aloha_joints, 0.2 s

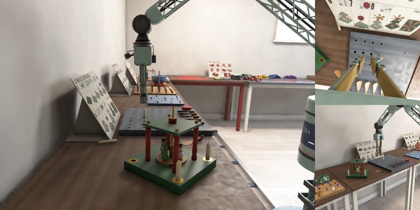R joints 5 50 78 0 54 -7, 941 -83 156, -3 1 -100, 2 -100 -1, 28. Torso joints 149. Camera 917 1035 381, -4 -97 -22, -100 3 3
[0.093, 0.866, 1.358, 0.009, 0.946, -0.117, 0.16, 0.149]

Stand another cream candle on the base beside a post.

[0.141, 0.869, 1.376, -0.003, 0.906, -0.158, 0.16, 0.149]
